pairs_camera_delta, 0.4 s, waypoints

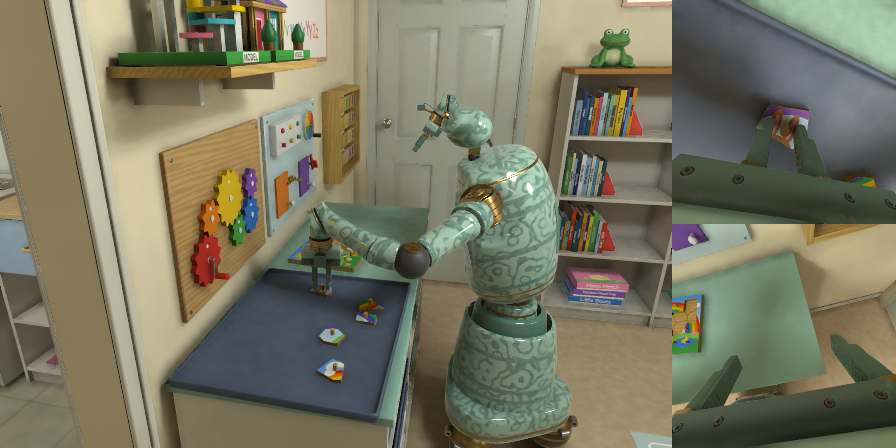R 338 -325 2003, -53 74 42, 25 -34 91, 110. L -42 181 1416, 1 94 33, 100 2 -9, 26. Base. Camera 686, -1 -94 -34

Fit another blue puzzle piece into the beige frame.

R: position x=+0 y=+0 z=+0 | L: position x=+0 y=+0 z=+0 grip=-26 | base forward=+0 left=+0 turn_left=+0.0
